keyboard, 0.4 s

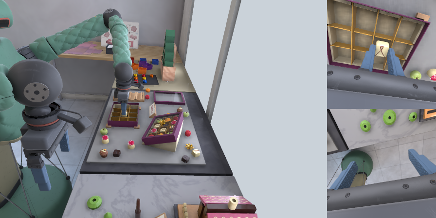R -223 376 346, 0 100 0, 6 0 -100, 110. L -154 546 887, 0 100 0, 6 0 -100, 26. Base. Camera 1428, 5 50 86, 100 -9 0

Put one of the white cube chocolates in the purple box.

L> d1 f11 s1 z4
